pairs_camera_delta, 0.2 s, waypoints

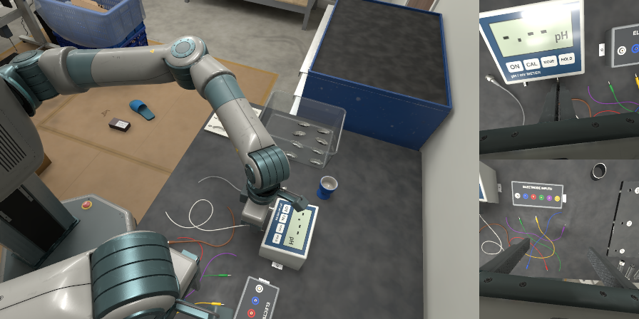R -112 270 481, -5 61 79, -43 70 -57, 128. L 40 174 768, -5 61 79, -36 73 -59, 5. Camera 760, 5 -61 -79

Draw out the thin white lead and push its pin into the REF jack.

R: position x=+1 y=+0 z=+0 | L: position x=+4 y=+2 z=-1 rotation rx=-0.4 ry=+0.5 rz=-0.5 grip=-5
